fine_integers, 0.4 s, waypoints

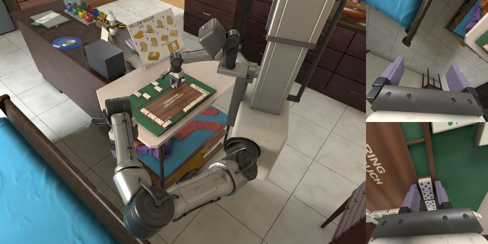R 509 -458 29, 0 0 -100, 92 -40 0, 36. L 438 281 303, 0 0 -100, 0 -100 0, 94. Base. Camera 90 761 1010, 20 -67 -72, -95 -31 3
50885,-45756,2876,-26209,-17252,16,3587,43769,28144,30314,-31415,6,8,9400,0,0,0

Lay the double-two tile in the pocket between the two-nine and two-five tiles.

51677,-44966,5376,-27552,-15049,1,3587,43776,28124,30323,-31416,7,6,9400,-33,-60,-6
